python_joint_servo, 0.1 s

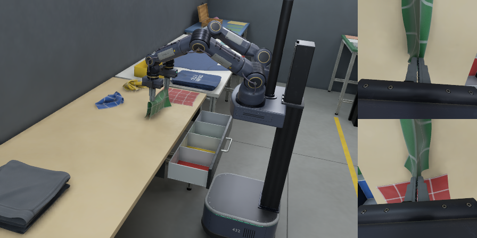R joints -14 71 21 58 -41 67 -43, 579 39 919, 0 0 -100, 100 -5 0, 2. L joints 15 54 18 71 -39 62 -76, 587 255 919, -1 0 -100, -100 5 1, 2. Torso joints 579. Base. Camera -50 1929 1633, 25 -87 -42, -95 -31 8
right.servo_j([-0.252, 1.233, 0.358, 1.019, -0.723, 1.173, -0.747])
right.gripper.move(0.002)
left.servo_j([0.257, 0.942, 0.307, 1.239, -0.688, 1.079, -1.328])
left.gripper.move(0.002)
torso.move(0.579)
base.move(0.000, 0.000, 0.000)

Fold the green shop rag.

right.servo_j([-0.259, 1.230, 0.362, 0.984, -0.715, 1.206, -0.765])
right.gripper.move(0.000)
left.servo_j([0.247, 0.938, 0.312, 1.208, -0.680, 1.112, -1.339])
left.gripper.move(0.000)
